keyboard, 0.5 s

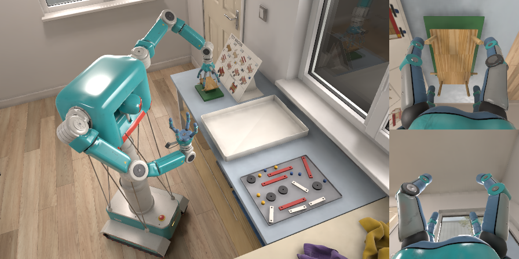R -112 898 1016, 0 -100 0, 94 0 -35, 104, tips 0 -59 123, 59 0 123, 0 59 123, -59 0 123. L 20 1095 1656, 0 100 1, -42 1 -91, 126, tips 0 73 123, 73 0 123, 0 -73 123, -73 0 123. Base. Camera 1203, -4 68 73, 100 6 0

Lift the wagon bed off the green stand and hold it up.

L> f32 w1
